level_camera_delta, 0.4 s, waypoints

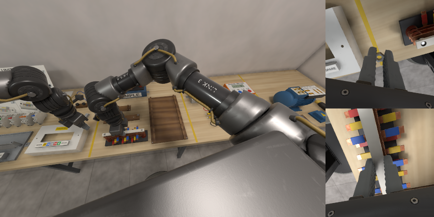R -215 551 254, 0 100 0, -13 0 99, 15. L -396 499 258, 0 100 0, 91 0 -41, 12. Base. Camera 643, 0 80 60, 100 0 0

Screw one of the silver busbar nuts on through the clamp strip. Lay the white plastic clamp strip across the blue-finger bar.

R500510500500500500486 L500500500500500500488 B500500500
